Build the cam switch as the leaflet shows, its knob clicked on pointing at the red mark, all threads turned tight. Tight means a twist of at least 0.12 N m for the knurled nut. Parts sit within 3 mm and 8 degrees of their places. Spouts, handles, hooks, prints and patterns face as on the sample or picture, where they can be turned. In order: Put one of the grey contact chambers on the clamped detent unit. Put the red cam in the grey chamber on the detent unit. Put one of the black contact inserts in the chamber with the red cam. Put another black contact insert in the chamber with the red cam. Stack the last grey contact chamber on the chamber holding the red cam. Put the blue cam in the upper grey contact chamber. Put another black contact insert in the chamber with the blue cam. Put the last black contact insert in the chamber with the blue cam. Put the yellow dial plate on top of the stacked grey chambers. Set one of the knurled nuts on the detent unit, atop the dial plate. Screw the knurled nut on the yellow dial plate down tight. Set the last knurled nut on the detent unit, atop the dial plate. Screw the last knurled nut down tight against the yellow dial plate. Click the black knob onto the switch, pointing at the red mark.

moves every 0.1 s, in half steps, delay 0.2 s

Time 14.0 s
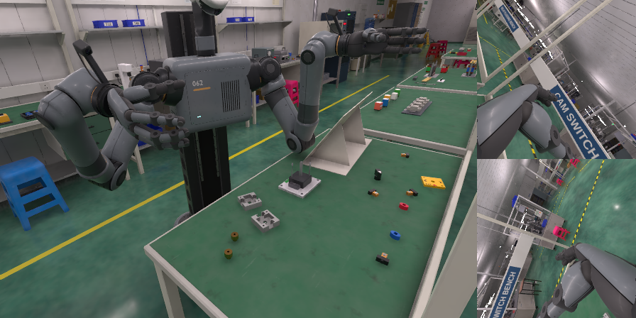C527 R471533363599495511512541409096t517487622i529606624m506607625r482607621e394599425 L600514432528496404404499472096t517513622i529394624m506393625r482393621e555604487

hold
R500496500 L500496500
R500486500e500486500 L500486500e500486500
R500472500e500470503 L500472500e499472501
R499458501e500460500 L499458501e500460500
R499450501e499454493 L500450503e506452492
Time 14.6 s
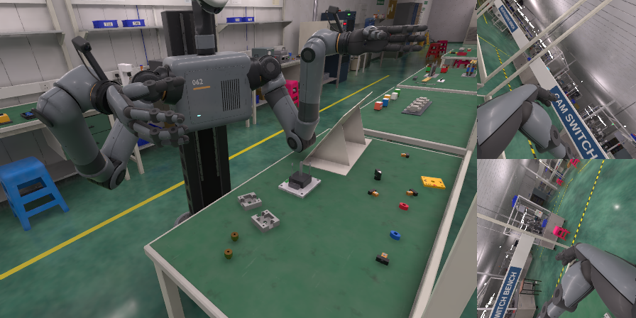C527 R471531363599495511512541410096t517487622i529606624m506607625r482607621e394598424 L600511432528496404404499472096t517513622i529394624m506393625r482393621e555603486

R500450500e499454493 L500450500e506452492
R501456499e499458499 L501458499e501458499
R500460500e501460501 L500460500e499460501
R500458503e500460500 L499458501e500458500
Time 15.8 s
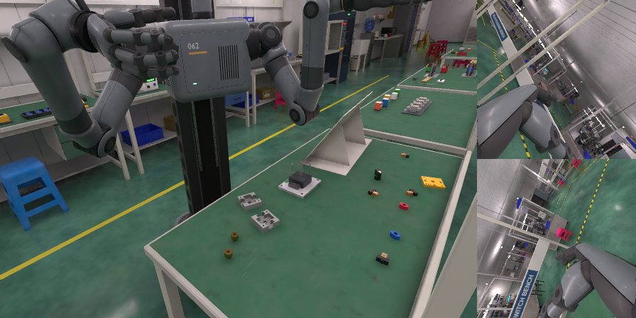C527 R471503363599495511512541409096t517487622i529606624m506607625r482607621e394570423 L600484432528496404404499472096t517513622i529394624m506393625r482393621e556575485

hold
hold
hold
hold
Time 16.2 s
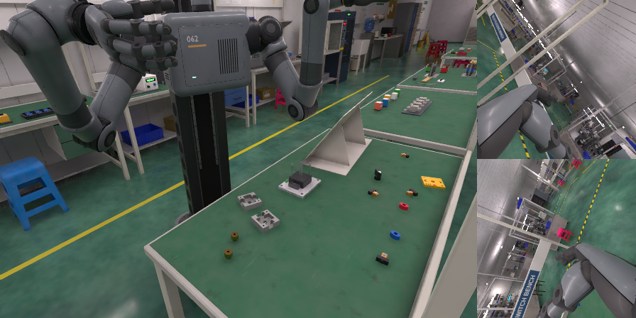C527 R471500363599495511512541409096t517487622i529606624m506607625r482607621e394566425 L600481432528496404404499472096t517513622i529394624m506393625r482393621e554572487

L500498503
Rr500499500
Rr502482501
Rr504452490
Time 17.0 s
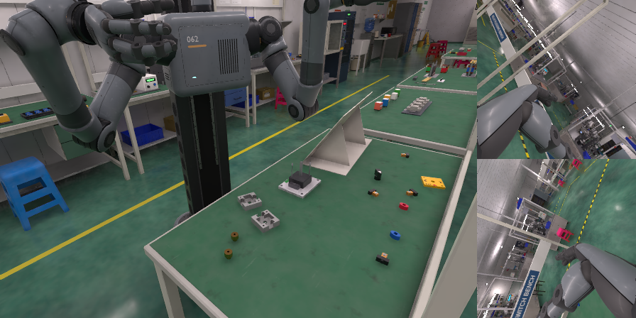C527 R471500363599495511512541410096t517487622i529606624m506607625r487549600e394566425 L600481432528496404404499472096t517513622i529394624m506393625r482393621e555572487

Rr500500492
Rr500500495
L499500496503502497500
L496502480510506491500
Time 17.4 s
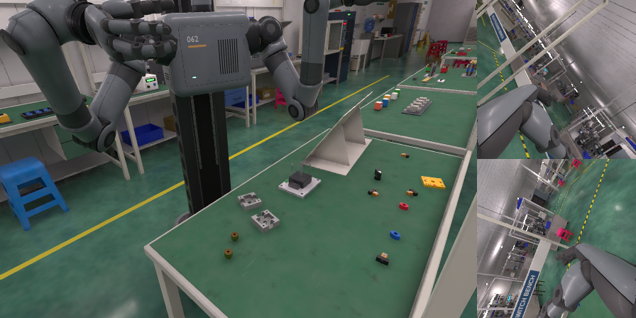C527 R471500363599495511512541410096t517487622i529606624m506607625r487540568e394566425 L600481432528496404404499472096t517513622i529394624m506393625r482393621e555572487

L491508460522512480500
L488518441536518468500
L483532424546524459500
L480550411555530451500
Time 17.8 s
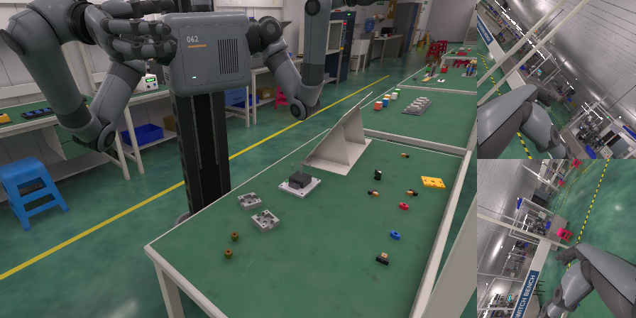C527 R471500363599495511512541409096t517487622i529606624m506607625r487540567e394566425 L599482426522505403403513479096t517513622i529394623m506393625r482393621e557571489

L479574407561536443500
L483600408564540440500
L489622421567544440500
L498640438567546440500
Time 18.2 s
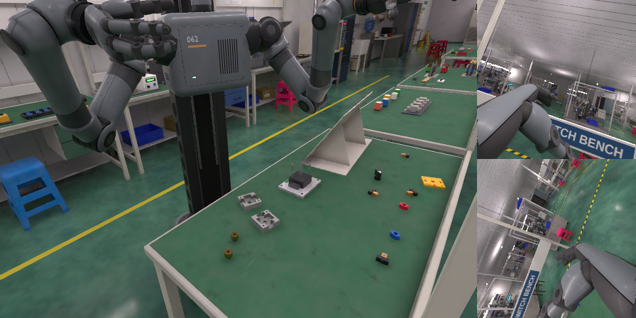C527 R471500363599495511512541409096t517487622i529606624m506607625r487540567e394566425 L594497406509542409415551516096t517513622i529394623m506393625r482393621e566568499

L509654459563546444500
L522660483557546450500
L534658505551544455500
L544646522545540460500
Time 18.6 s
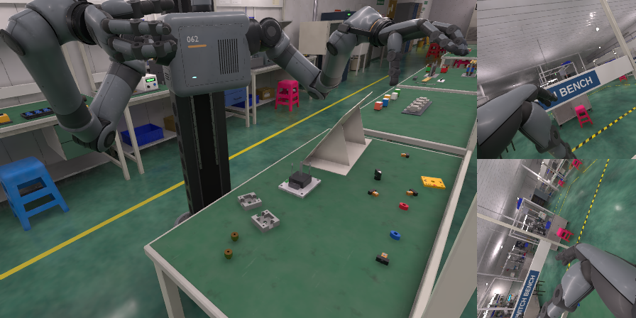C527 R471500363599495511512541409096t517487622i529606624m506607625r487540567e394566425 L594525395508574433450561561096t517513622i529394623m506393625r482393621e577560515

L550628536537536467500
L553608544531528472500e526432547
L552588547525522477500e521438535
L545566545519516483500
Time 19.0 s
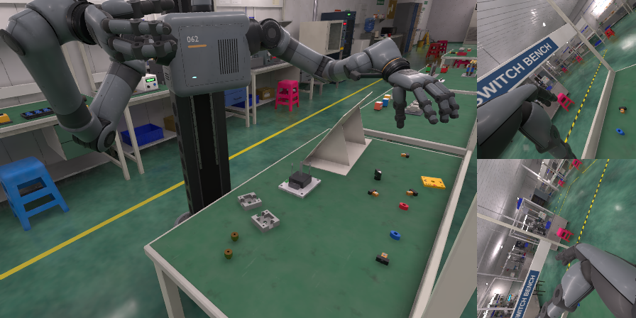C527 R471500363599495511512541409096t517487622i529606624m506607625r487540567e394566425 L604557400517589458490544589096t517513622i529394623m506393625r482393621e584547528

L535546536513512488500
L523528523509508492500
L512512511
hold
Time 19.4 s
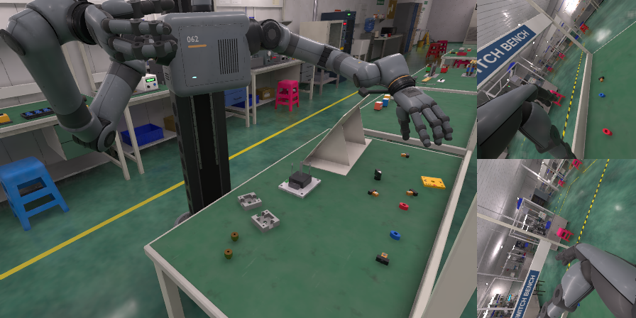C527 R471500363599495511512541410096t517487622i529606624m506607625r487540567e394566425 L614573409525592469508530595096t517513622i529394623m506393625r482393621e588536535

hold
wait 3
R503498503
R509492510502496496500
R517486519501490492500e499498499
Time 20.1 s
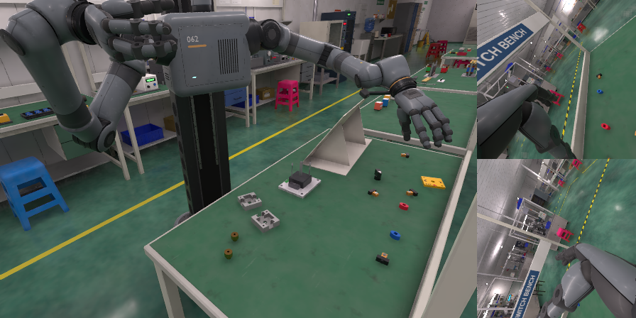C527 R471500363599495511512541409096t517487622i529606624m506607625r487540567e394566425 L615574411526592470510528595096t517513622i529394623m506393625r482393621e588535536

R525478528502484487500e493494498
R530472537505480482500e495494497
R534466547507478478500e496494496
R536460556511474474500e495494494
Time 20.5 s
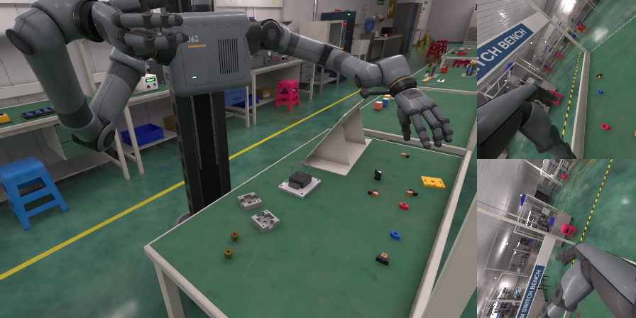C527 R475497367598489518521541411096t517487622i529606623m506607625r487540567e393565424 L615574411526592470510528595096t517513622i529394623m506393625r482393621e588535536

R538456560517468471500e493490493
R535452563523466469500e493490493
R529450560532464466500e493490493
R524452551542464466500e491488492
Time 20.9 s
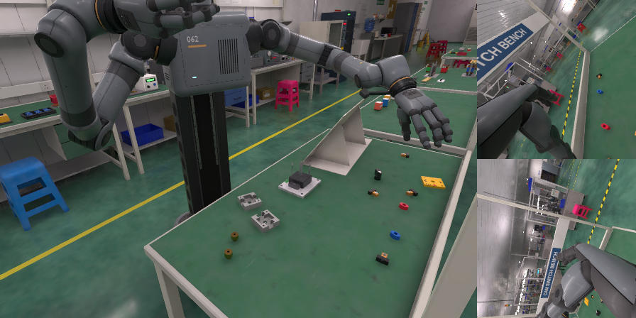C527 R483488380589469534545542421096t517487622i529606623m506607625r487540567e392564423 L615574411526592470510528595096t517513622i529394623m506393625r482393621e588535536

R522456540550464466500e491488492
R520462522558464469500e491488492
R521474503568466471500e491486492
R525490483578468476500e489486494
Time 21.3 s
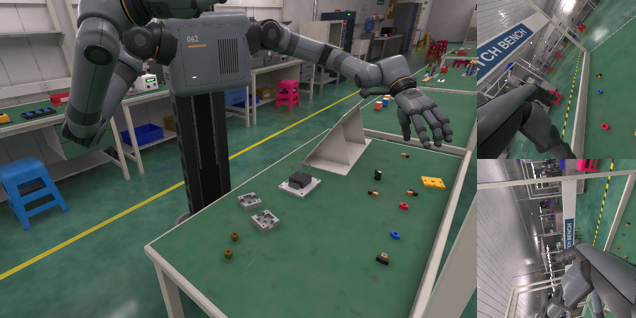C527 R488476391566437541574546451096t517487622i529606623m506607625r487540567e390561421 L615574411526592470510528595096t517513622i529394623m506393625r482393621e588535536

R532512461587472484500e489486494
R543538443595478493500e488484492
R552570432600482502500e488482492
R558602427603486508500e491482492
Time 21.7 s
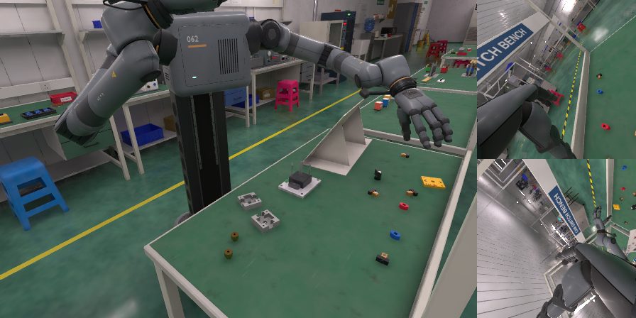C527 R493473387545411508589545498096t517487622i529606623m506607625r487540567e388557419 L615574411526592470510528595096t517513622i529394623m506393625r482393621e588535536

R560632426605492516500
R559658431606496523500
R553674445605498527500e501484486
R545682460602502530500e507488483
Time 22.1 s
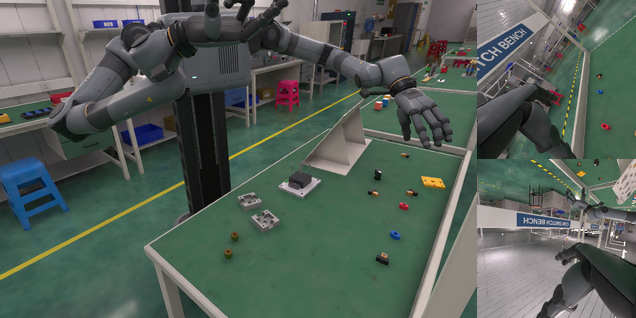C527 R506495369551431448585534540096t517487622i529606623m506607625r487540567e386554417 L615574411526592470510528595096t517513622i529394623m506393625r482393621e588535536

R535682479597504534500e511486479
R524672494592506534500e514486477
R516660512586504533500e518486476
R508644525579504534500e521488476
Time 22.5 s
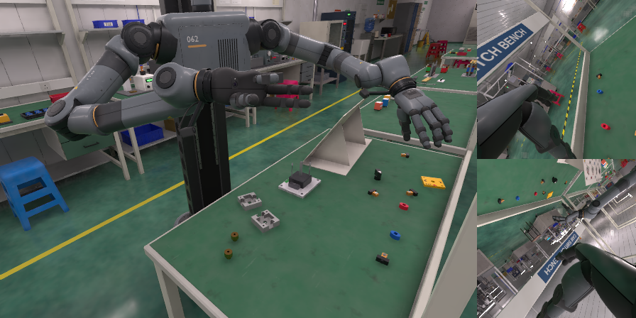C527 R515531359558488419581515556096t517487622i529606623m506607625r487540567e388552414 L615574411526592470510528595096t517513622i529394623m506393625r482393621e588535536

R503624537573504534500e524488476
R500606545567504534500
R494590551560502532500
R491572553553502530500
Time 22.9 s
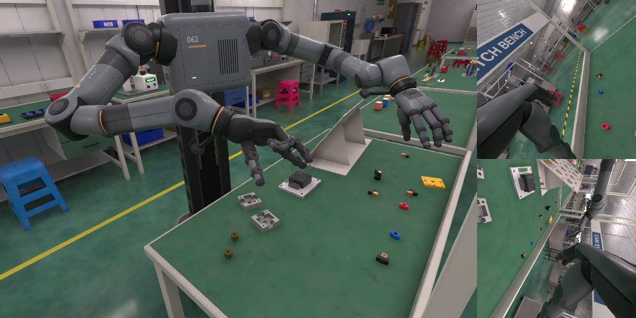C527 R518568363549552430582499557096t517487622i529606623m506607625r487540567e392550409 L615574411526592470510528595096t517513622i529394623m506393625r482393621e588535536

R490558552548500527500
R489546547541500522500e519490486
R489534542533500519500e515488487
R489524536526498517500
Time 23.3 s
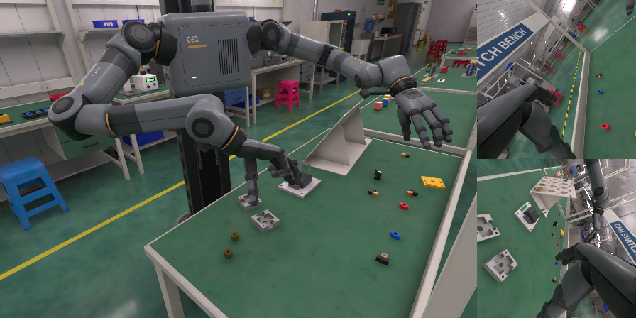C527 R515589377530588464584494553096t517487622i529606623m506607625r487540567e397548405 L615574411526592470510528595096t517513622i529394623m506393625r482393621e588535536

R493516528520498514500
R495510518514500509500
R495504510507500505500
hold
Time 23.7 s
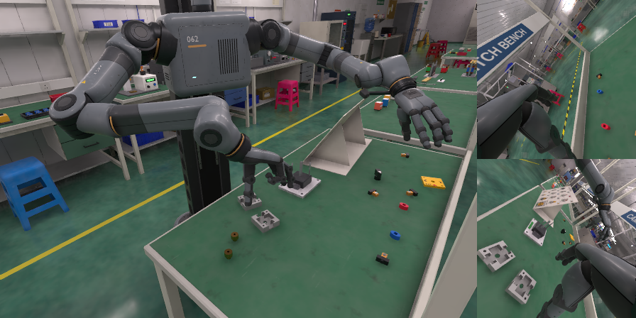C527 R513595385519596482585493553096t517487622i529606623m506607625r487540567e400547403 L615574411526592470510528595096t517513622i529394623m506393625r482393621e588535536

hold
hold
R501510499505500506500t500504501i500497501m500496500
R503524497511500512500t500509502i499491501m500491500
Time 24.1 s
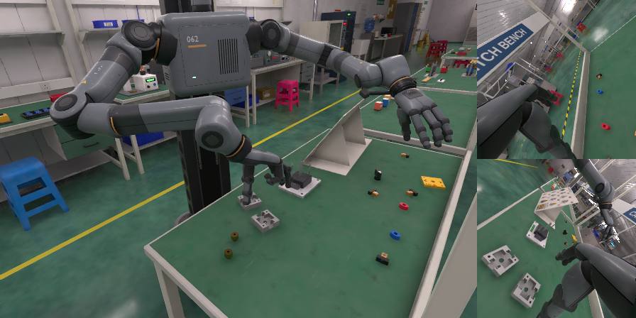C527 R512596387516598486585494552096t517487622i529606623m506607625r487540567e400547403 L615574411526592470510528595096t517513622i529394623m506393625r482393621e588535536

R504536496516500518500t500511501i499489501m500488500
R504544496519500521500t500511501i499488500m500488500
R504542499513500515500t500505500i500496500m500495500
R501536499507500507500t500505500i500496500m500495500
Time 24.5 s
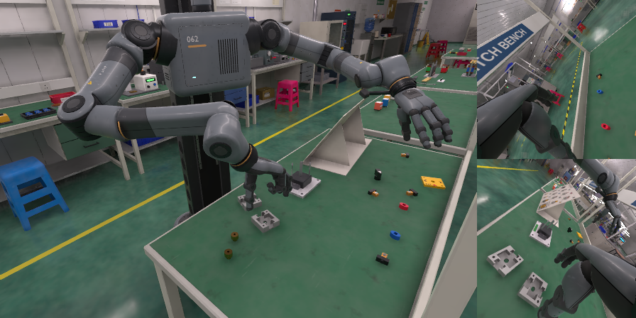C527 R512601387507600494585497552087t517495624i528597625m506599625r487540567e406547402 L615574411526592470510528595096t517513622i529394623m506393625r482393621e588535536

R500520500t500505500m500498500
R499506501t500518500i499491500m500491499r500500498
Rt500504500i500498500m500498500r500500499
Rt500497500i500501500r500500501
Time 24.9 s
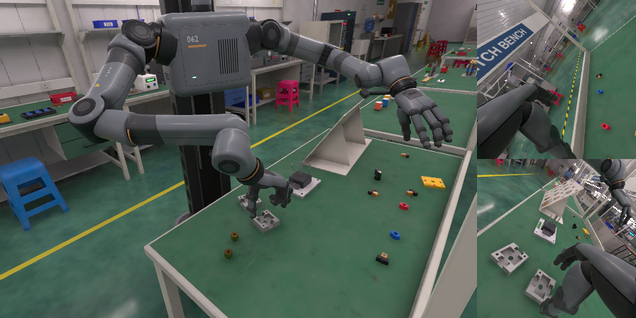C527 R513609387500600501585500552071t517504624i528590625m506591625r487540567e411549401 L615574411526592470510528595096t517513622i529394623m506393625r482393621e588535536

Rr500500501
Ri500502500m500502500
R500504500m500501500
R501526504
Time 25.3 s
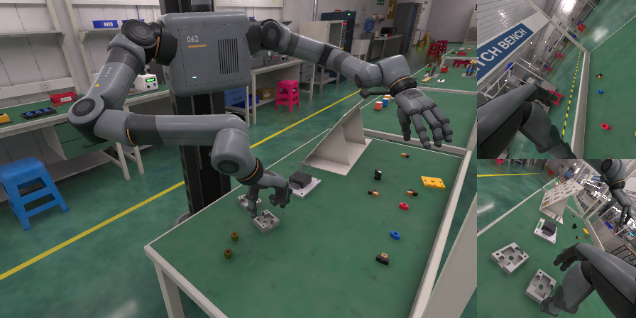C527 R512609387500600501586500552067t517505624i527589625m506589625r487540567e411549401 L615574411526592470510528595096t517513622i529394623m506393625r482393621e588535536

R499548508
R500540506
R500524503
R500512500
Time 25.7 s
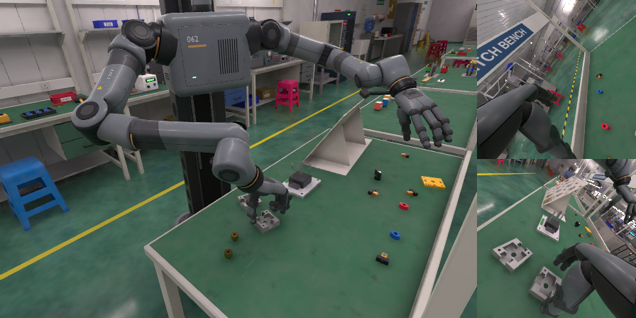C527 R512614388500600500586500552070t517503624i527590625m506590625r487540567e412551403 L615574411526592470510528595096t517513622i529394623m506393625r482393621e588535536

R499508499
R500504500
hold
hold
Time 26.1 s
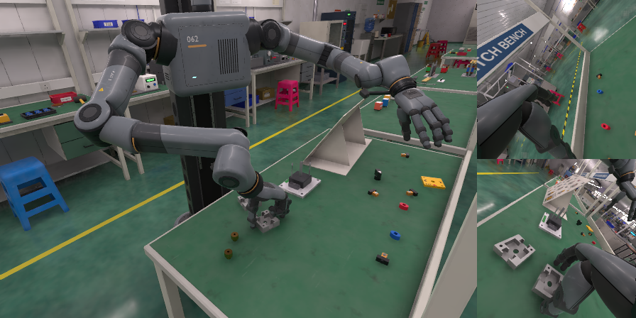C527 R512618388500600500586500552070t517503624i527590625m506590625r487540567e412553403 L615574411526592470510528595096t517513622i529394623m506393625r482393621e588535536

hold
R499502499
R499506499
R500510500
R501512501
R500512500
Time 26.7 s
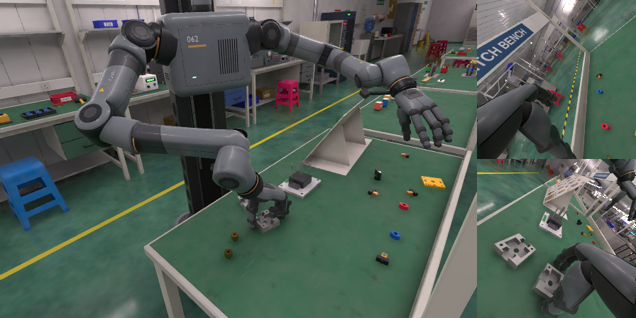C527 R512619388500600500586500552070t517503624i527590625m506590625r487540567e412553404 L615574411526592470510528595096t517513622i529394623m506393625r482393621e588535536

R497500500
Rt499502500
hold
R500500500t500501500
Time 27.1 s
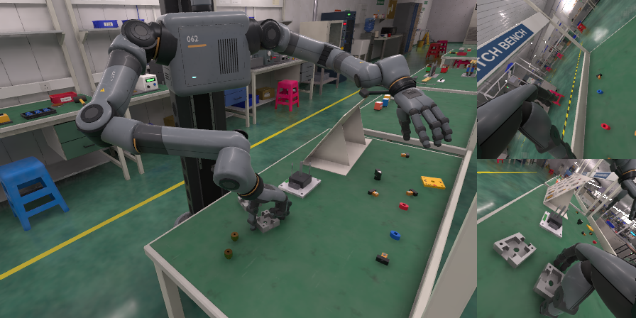C527 R512619388500600500586500552071t517502624i527590625m506589624r487540567e413553404 L615574411526592470510528595096t517513622i529394623m506393625r482393621e588535536

hold
hold
R497500500
R496498501
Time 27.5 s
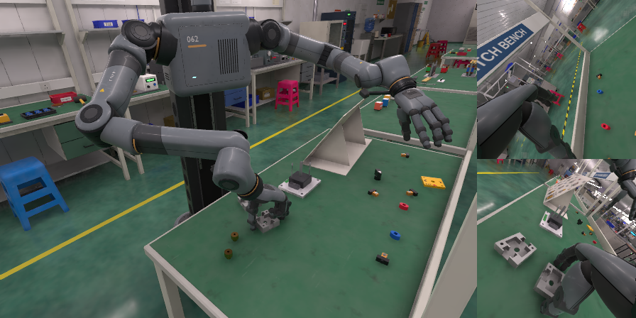C527 R512619388500600500586500552070t517504624i527590625m506590624r487540567e412553404 L615574411526592470510528595096t517513622i529394623m506393625r482393621e588535536

R496498501
hold
hold
hold
